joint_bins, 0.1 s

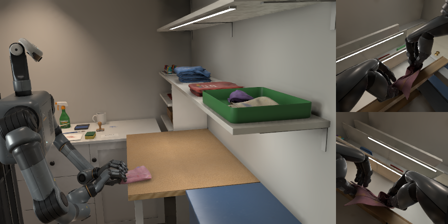R joints 20 32 -86 91 -93 -80 126, 420 29 855, 92 22 -31, 31 6 95, 0, tips 14 40 123, 24 49 125, 6 52 127, -13 48 121. L joints -8 52 -48 96 -130 -57 164, 425 127 834, 87 -38 -32, -28 14 -95, 13, tips 17 -30 124, 25 -62 125, 6 -57 125, -14 -61 121. Torso joints 658. Base. Camera 398 -1322 1463, 18 96 -22, 98 -19 -4

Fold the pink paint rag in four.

128 128 128 128 128 128 128 0 128 128 128 128 128 128 128 128 128 128 128 128 128 128 128 128 128 128 128 10 128 127 128 128 129 128 128 129 128 128 129 128 128 128 128 128
